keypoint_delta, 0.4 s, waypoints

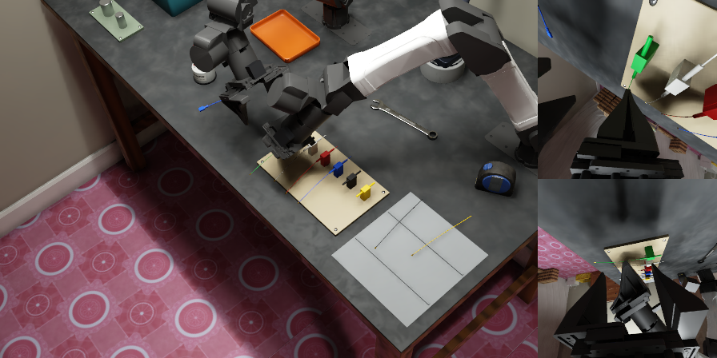R -116 1040 940, 36 82 -45, 78 0 63, 75. L -75 1089 877, -60 80 2, 58 46 -67, 1. Camera 1933, -7 81 59, 100 9 0

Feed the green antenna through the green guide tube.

L518499515499499503504503497
